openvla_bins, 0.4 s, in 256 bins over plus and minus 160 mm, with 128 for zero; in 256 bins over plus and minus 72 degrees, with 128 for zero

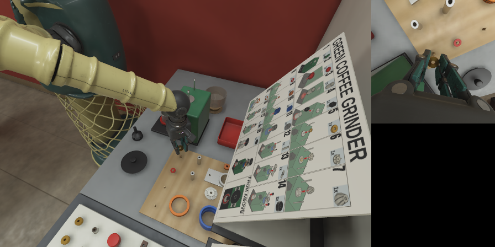R -22 91 783, 3 66 75, -92 31 -24, 23. Camera 1491, -2 -66 -75

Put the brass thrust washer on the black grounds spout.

129 74 84 128 132 132 29
